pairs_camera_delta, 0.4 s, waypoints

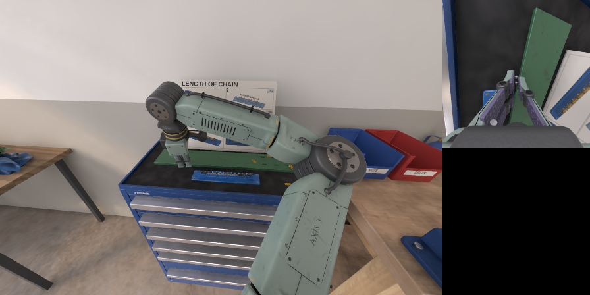R -129 49 525, -3 62 79, -11 -79 61, 7. Base. Head 1 32. Camera 361, 0 -84 -53

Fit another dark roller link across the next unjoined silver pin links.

position x=+15 y=-6 z=+7 rotation rx=+24.0 ry=+7.3 rz=+5.5 grip=-7 | base forward=+0 left=+0 turn_left=+0.0
